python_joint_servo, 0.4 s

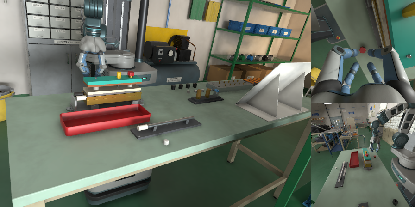R joints 83 -66 -16 140 0 56 46, 291 -233 110, 0 0 -100, 44 -90 0, 42, tips 0 -31 157, 31 0 157, 0 30 157, -30 0 157. Torso joints 527. Base. Camera 1212 -486 404, -77 50 -40, 49 86 14
arm.servo_j([1.457, -1.149, -0.274, 2.436, 0.003, 0.976, 0.800])
arm.gripper.move(0.042)
arm.move_thumb(0.000, -0.031, 0.157)
arm.move_index(0.031, 0.000, 0.157)
arm.move_middle(0.000, 0.030, 0.157)
arm.move_ring(-0.030, 0.000, 0.157)
torso.move(0.527)
base.move(0.000, 0.000, 0.000)

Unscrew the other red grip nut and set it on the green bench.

arm.servo_j([1.294, -1.154, -0.377, 2.257, 0.010, 1.264, 1.782])
